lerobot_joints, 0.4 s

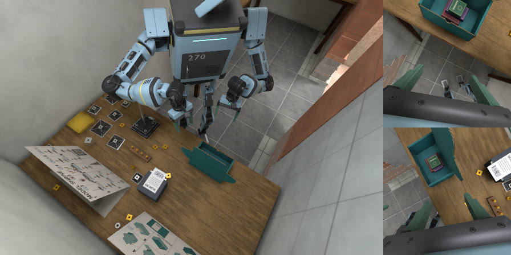R joints 73 47 -61 123 66 -92 37, 434 -178 267, 29 16 -94, 50 -87 1, 73. L joints 42 23 -50 128 34 -106 36, 361 75 178, 28 -18 -94, -51 -86 1, 100. Torso joints 503. Base. Camera 923 -291 1116, -48 15 -86, 20 98 6
{"right_j1.pos": 72.8, "right_j2.pos": 46.9, "right_j3.pos": -60.6, "right_j4.pos": 122.7, "right_j5.pos": 65.5, "right_j6.pos": -91.7, "right_j7.pos": 37.3, "right_grip.pos": 66, "left_j1.pos": 42.3, "left_j2.pos": 23.4, "left_j3.pos": -50.3, "left_j4.pos": 127.9, "left_j5.pos": 34.1, "left_j6.pos": -106.4, "left_j7.pos": 35.8, "left_grip.pos": 91, "t1.pos": 503.3, "forward.pos": 0.0, "left.pos": 0.0, "turn_left.pos": 0.0}

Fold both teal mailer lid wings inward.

{"right_j1.pos": 73.1, "right_j2.pos": 46.5, "right_j3.pos": -60.8, "right_j4.pos": 122.7, "right_j5.pos": 65.4, "right_j6.pos": -91.9, "right_j7.pos": 37.5, "right_grip.pos": 66, "left_j1.pos": 42.3, "left_j2.pos": 23.6, "left_j3.pos": -50.1, "left_j4.pos": 127.9, "left_j5.pos": 34.3, "left_j6.pos": -106.3, "left_j7.pos": 35.7, "left_grip.pos": 91, "t1.pos": 503.3, "forward.pos": 4.5, "left.pos": 10.1, "turn_left.pos": -1.1}
